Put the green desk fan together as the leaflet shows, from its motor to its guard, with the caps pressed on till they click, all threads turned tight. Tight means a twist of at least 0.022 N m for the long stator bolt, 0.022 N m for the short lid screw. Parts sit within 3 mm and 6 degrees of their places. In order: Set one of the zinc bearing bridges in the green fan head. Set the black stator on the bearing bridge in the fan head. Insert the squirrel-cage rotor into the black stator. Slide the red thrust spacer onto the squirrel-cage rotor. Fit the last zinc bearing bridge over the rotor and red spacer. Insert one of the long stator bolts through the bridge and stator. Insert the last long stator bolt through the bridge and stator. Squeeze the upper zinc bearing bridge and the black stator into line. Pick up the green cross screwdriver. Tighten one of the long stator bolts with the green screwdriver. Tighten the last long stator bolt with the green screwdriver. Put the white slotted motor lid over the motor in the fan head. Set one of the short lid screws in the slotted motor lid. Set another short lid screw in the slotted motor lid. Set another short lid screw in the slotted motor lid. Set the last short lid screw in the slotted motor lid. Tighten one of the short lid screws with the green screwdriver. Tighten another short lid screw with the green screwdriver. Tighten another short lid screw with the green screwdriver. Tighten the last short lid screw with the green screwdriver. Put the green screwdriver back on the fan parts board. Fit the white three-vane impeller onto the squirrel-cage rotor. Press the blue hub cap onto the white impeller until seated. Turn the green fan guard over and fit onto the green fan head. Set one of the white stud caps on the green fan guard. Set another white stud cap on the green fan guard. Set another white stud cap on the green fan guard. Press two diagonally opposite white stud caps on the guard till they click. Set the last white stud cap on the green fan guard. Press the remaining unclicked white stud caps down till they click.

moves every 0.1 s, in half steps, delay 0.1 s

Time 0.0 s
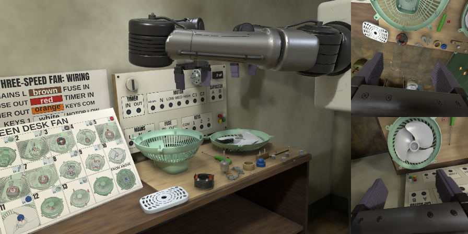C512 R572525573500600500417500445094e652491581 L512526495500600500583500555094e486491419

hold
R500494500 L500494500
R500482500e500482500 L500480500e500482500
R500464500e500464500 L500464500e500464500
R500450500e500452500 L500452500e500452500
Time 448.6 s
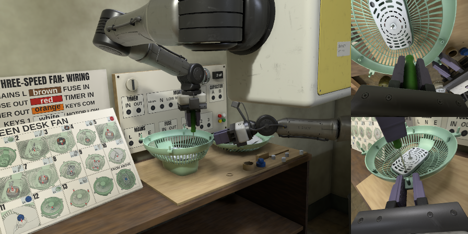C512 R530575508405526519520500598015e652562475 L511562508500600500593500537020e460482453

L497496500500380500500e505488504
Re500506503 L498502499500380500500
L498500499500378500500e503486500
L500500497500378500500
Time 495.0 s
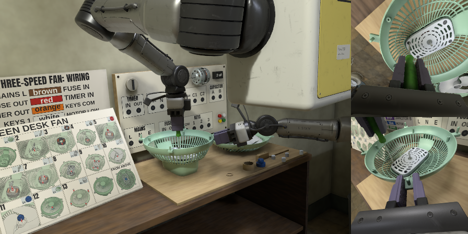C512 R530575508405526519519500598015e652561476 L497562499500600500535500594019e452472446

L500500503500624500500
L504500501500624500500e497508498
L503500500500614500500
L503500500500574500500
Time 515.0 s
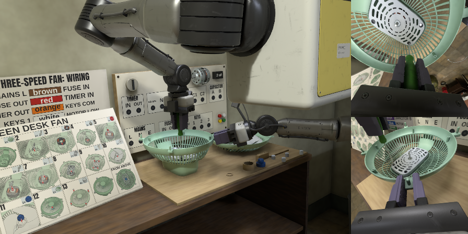C512 R530575508405526519519500598015e652562476 L499561500500600500593500464019e452474446

L497500500500378500500e503486500
L496500499500380500500
L497500498500380500500e506484502
L497500498500380500500
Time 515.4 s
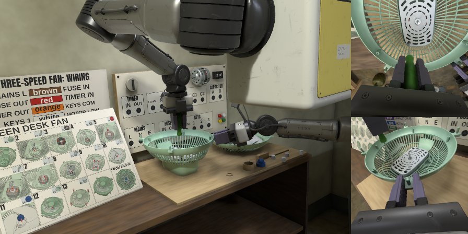C512 R530575508405526519519500598015e652562476 L498561500500600500588500548019e453471447

L497498498500380500500e509484505
L498500496500378500500
L500498497500378500500e510478503
L498500496500386500500
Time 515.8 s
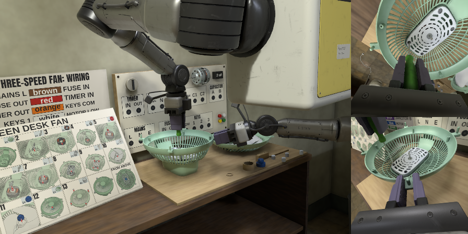C512 R530575508405526519519500598015e652562476 L497561499500600500519500598019e455468447

L500500497500420500500
L501500498500458500500
hold
L500500500500496500500
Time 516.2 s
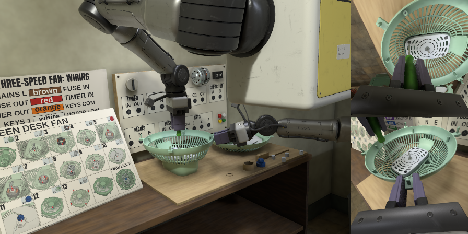C512 R530575508405526519519500598015e652562476 L497561499500600500470500595019e456466448

hold
hold
L499500502
L498502503
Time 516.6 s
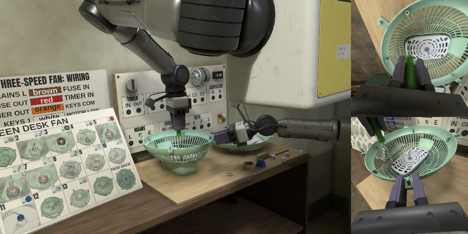C512 R530575508405526519519500598015e652562476 L497561499500600500469500595019e456467448

L498504503
L499506502500508500500
L500504500502550501500e498502499
L500502500502594501500
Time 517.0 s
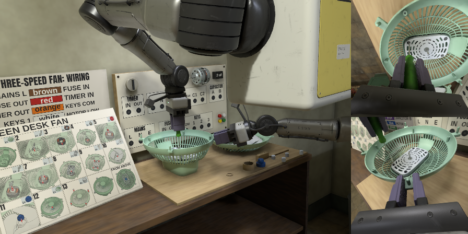C512 R530575508405526519519500598015e652562476 L497562499500600500482500598019e456467448

L499502502500618500500
L500502503498624499500e490520497
L500502503500626500500
L503502502500626500500e496514499
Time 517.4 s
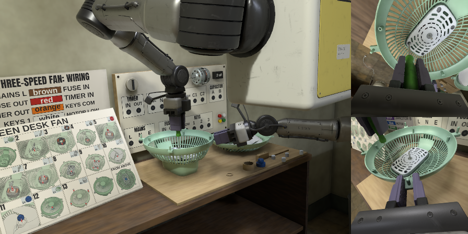C512 R530575508405526519519500598015e652561476 L497562500500600500564500577019e453471447

L504502501500624500500
L506502502500616500500
L504502501500574500500e500510503
L503502500500528500500
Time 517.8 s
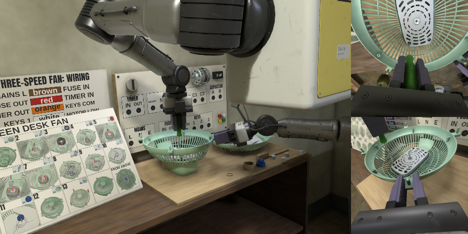C512 R530575508405526519519500598015e652562476 L498562500500600500599500512019e453473447

hold
hold
L501502498500550500500
L503502500498600499500e495510496
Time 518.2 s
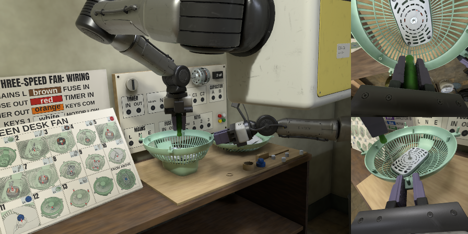C512 R530575508405526519519500598015e652561476 L498562500499600500600501497019e453474447

L504502498498622499500
L504502498500622500500e497512500
L505502497500624500500
L504502495500624500500e495506496
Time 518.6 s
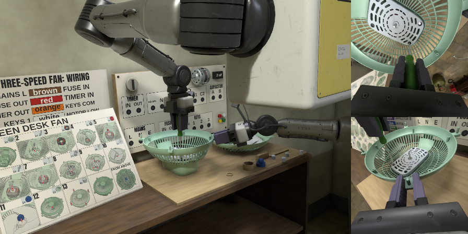C512 R530575508405526519519500598015e652561476 L499562500499600500561501421019e452476446

L502502494498624499500
L502502494498616499500e495506496
L502502497498574499500
L501502498498528499500
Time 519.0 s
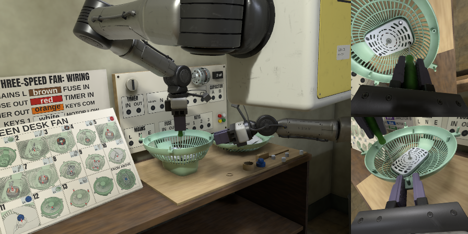C512 R530575508405526519519500598015e652562476 L499562499499600500490500400019e451476446

L501502498
hold
L501502498500508500500
L501502496500550500500
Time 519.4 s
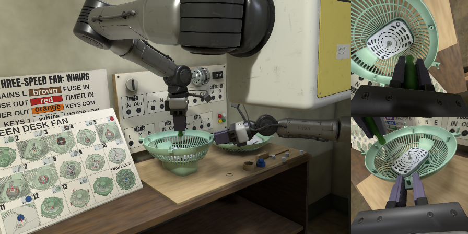C512 R530575508405526519519500598015e652562476 L499562499499600500486500401019e451477446

L499502494498594499500e494506495
L498502496498616499500
L497502495498622499500e494506495
L498502496500624500500
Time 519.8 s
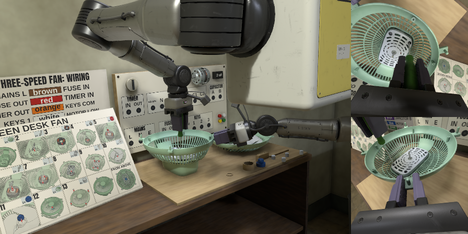C512 R530575508405526519519500598015e652562476 L499562498500600501422500438019e450478445

L498502496498624499500e497504498
L497502498497624500500
L496502499497616500500
L497502498498574499500
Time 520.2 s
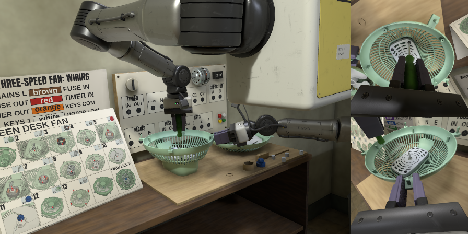C512 R530575508405526519519500598015e652562476 L498562498499600501402499521019e449479444

L498502499498528499500
hold
hold
L501498498498494499500
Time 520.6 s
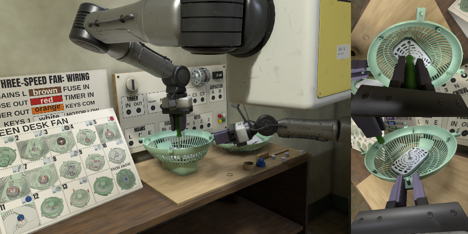C512 R530575508405526519519500598015e652562476 L498562498500600501406499533019e448479443

L501496498498482499500e503492502
L501496498498442499500
L502496501500404500500e505492504
L504498501500384500500
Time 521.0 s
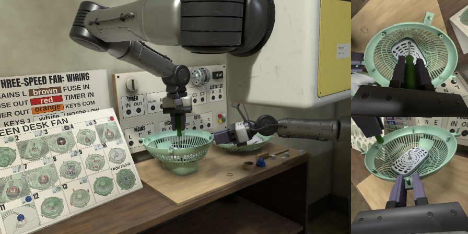C512 R530575508405526519519500598015e652562476 L498561498500600500400500495019e449478444

L504498501500380500500e506492505
L503500502500380500500
L502498504500380500500e508492506
L502500504500378500500
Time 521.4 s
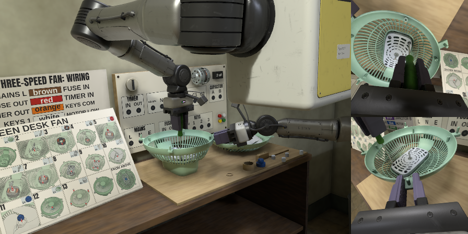C512 R530575508405526519519500598015e652562476 L499561498500600500439500421019e450477445

L501498506500378500500e508492506
L502500504500380500500
L501500506500380500500e506494505
L499500504500380500500
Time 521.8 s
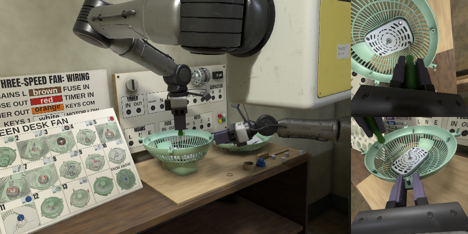C512 R530575508405526519519500598015e652562476 L499561499500600500522500402019e451476446

L498500503500380500500e508492506
L498500503500378500500
L495498503500378500500e506486502
L493500502500378500500
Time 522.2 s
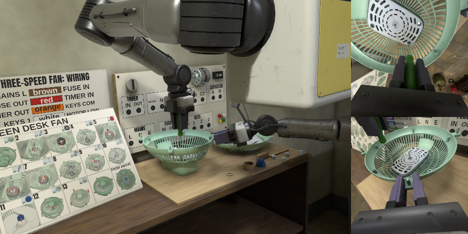C512 R530575508405526519519500598015e652562476 L499561500500600500589500454019e452474446

L494500501500380500500e504484501
L497500500500380500500
L497498500500380500500e504484501
L497500498501380498500
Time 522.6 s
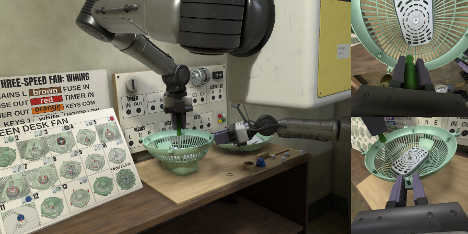C512 R530575508405526519519500598015e652562476 L498561500500600500592500538019e453471447

L497498498500378500500e508484503
L495500496500378500500
L497500498500380500500e510478503
L498500496500380500500
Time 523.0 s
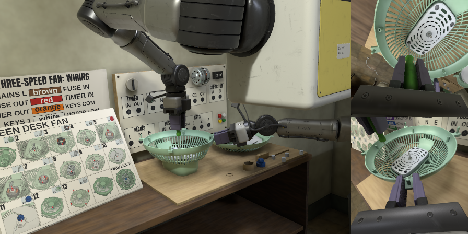C512 R530575508405526519519500598015e652562476 L497561499500600500530500595019e455468447

L501498496500386500500
L501498496500420500500
L500500497500458500500
L500500500500484500500e506492502
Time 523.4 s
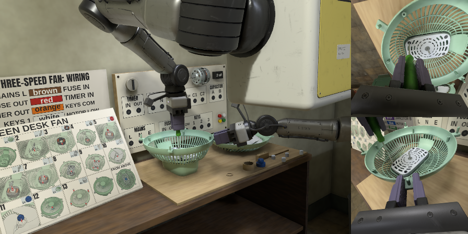C512 R530575508405526519519500598015e652562476 L497561498500600500471500596019e456466448

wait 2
L500500500500500500500
hold
L500502503
hold
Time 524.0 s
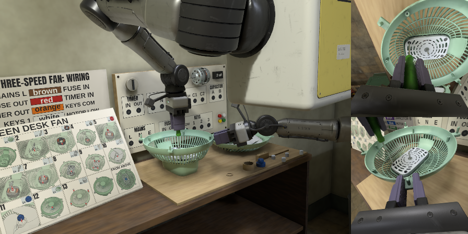C512 R530575508405526519519500598015e652562476 L497561499500600500469500595019e457465448

L499504502
L500506500500508500500
L500504500500548500500
L500502500500594500500e488518496
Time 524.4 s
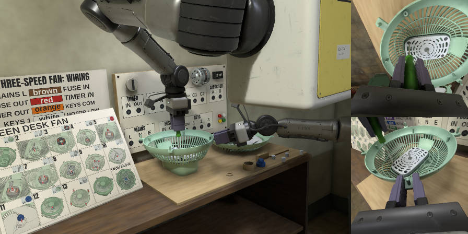C512 R530575508405526519519500598015e652562476 L497562499500600500482500598019e456466448

L502502501500620500500
L503502502500624500500e493520499
L503502502498624499500
L503502502498628499500e494516498
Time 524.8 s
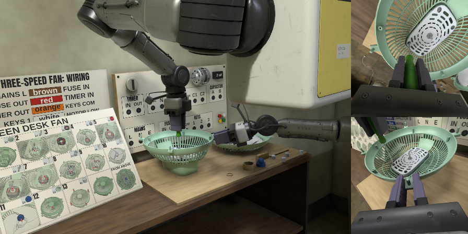C512 R530575508405526519520500598015e652562475 L497562499500600500563500578022e454470447

L505502504500628500492
L505502504500618500500
L503502502500578500500
hold
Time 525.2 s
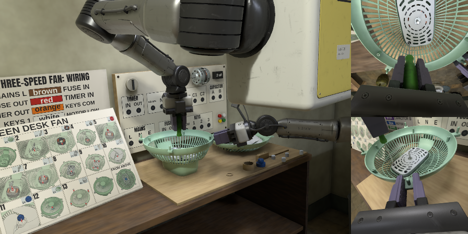C512 R530575508405526519520500598015e652562475 L498562500500600500599500512019e453473447

hold
hold
L500500500500502500492
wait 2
L502500501500490500500e505496504
L502500501500478500500e506494505
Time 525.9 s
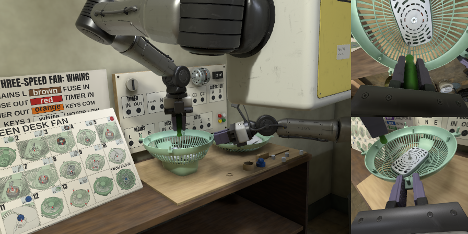C512 R530575508405526519520500598015e652562475 L498562500500600500599500511019e453473447

L502496501500482500500
R500500500500500500510 L500486500
R500500500500500500508 L500460500500498497500
L505438497
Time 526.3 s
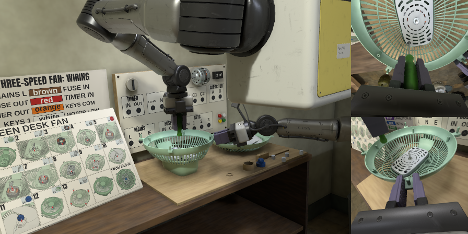C512 R530575508405526519519500598015e652562476 L498560500500600500598500521019e453471446

L531432481500498500500e506448492
L560436463e520444501
L577444454500496500500e528444504
L578450452
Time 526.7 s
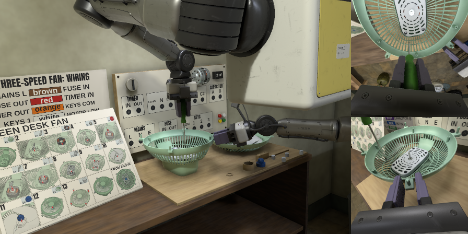C512 R530575508405526519519500598023e652562476 L506546495500600500598500522019e455459445

L562462460
R503498500 L542474472500498500500
R524494496 L523488487
R543486491 L511494496
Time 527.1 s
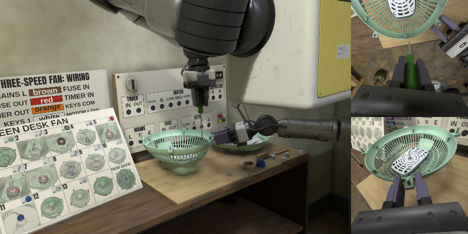C512 R531574508405526519519500598023e654561475 L518539487500600501597500524019e459454446

R539478483500494503500 L504498501498500499500
R517468475499486507500 L500500500
R491460470500478513500
R476456466499474517500
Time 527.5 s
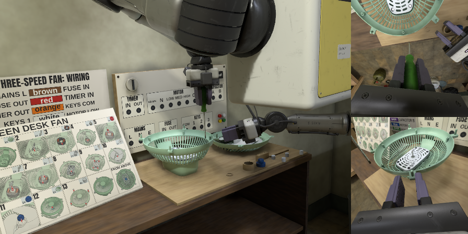C512 R537569504404523513513501599023e661553482 L519539487500600500597500524019e459454446

R470454461499472517500
R470454461499470517500
R470454461499470517500
R472454465499472517500
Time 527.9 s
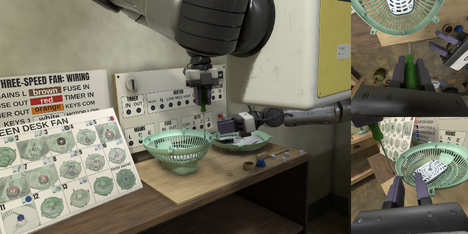C512 R530559496401511492492502600023e656542502 L519539487500600500597500524019e459454446

R476460469500476516500
R483468474500480513500
R489480481499488507500
R495490491500494503500
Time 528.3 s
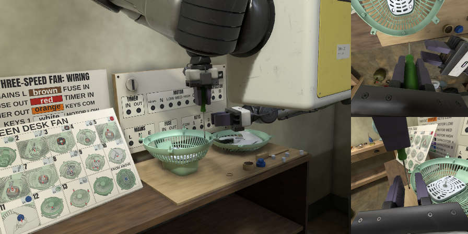C512 R526552490403501477477500597023e649533516 L519539487500600500597500524019e459454446

L501500498
hold
hold
R484500495
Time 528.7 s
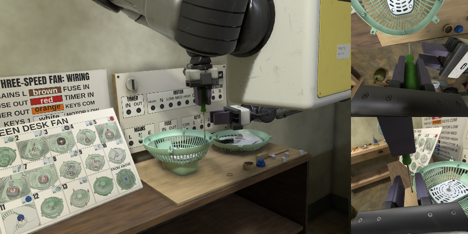C512 R526551489403500476476500597023e649533517 L519539487500600500597500524019e459454446

R467502490
R460502486
R463500489
R477500494
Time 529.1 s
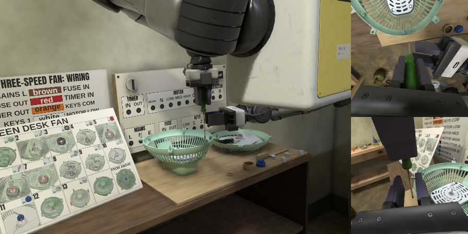C512 R519551487403500475475500597023e643541514 L519539487500600500597500524019e459454446

hold
hold
R502500501500500500476
hold
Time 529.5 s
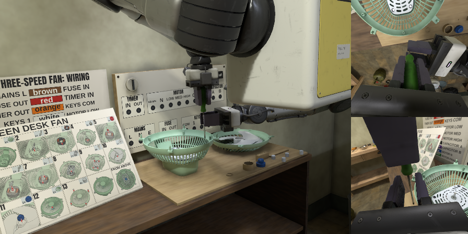C512 R517551487403500476476500597023e642542513 L519539487500600500597500524019e459454446

hold
hold
hold
hold
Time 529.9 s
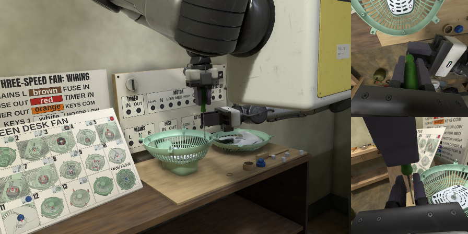C512 R517551487403500475475500597008e642542513 L519539487500600500597500524019e459454446

hold
hold
hold
hold
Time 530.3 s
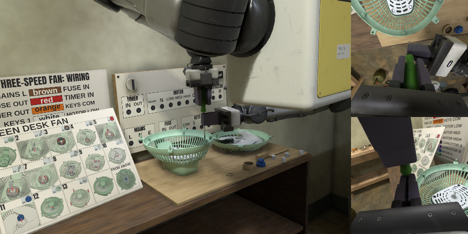C512 R517551487403500476476502597002e642542513 L519539487500600501597500524019e460454446

L499500502497500500513
hold
R501500496
L500500500
hold
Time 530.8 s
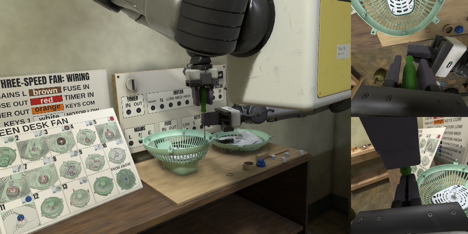C512 R517551486403500475475500597002e642542513 L519539487500600500597500524032e460454446

hold
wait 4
L500488500
L500468500
L500448500
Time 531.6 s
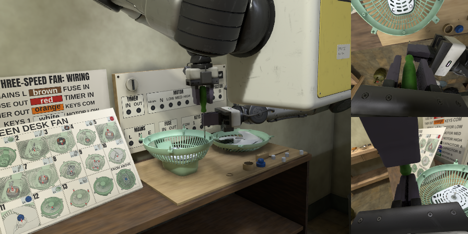C512 R518551486403500475475500597002e642542513 L519536487500600500597500524032e459453445

L500436500
L500434500e499460479
L500440500
L500458500
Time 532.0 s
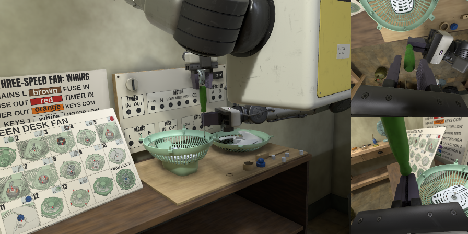C512 R517551486403500475475500597002e642542513 L519523487500600500597500524032e459445441

L500480500
hold
hold
R506502528519498492500 L470508499500502500500
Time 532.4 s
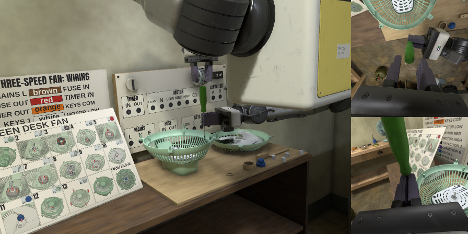C512 R517551486403500475475500597002e642542513 L519520487500600500597500524032e459444441

R511506557539496483500 L436516498501504498500
R515506578550494476500 L409522499501506498500
R515506578554492474500 L397524498500506500500e443520453
R517506569554490474500 L394526495500506500500
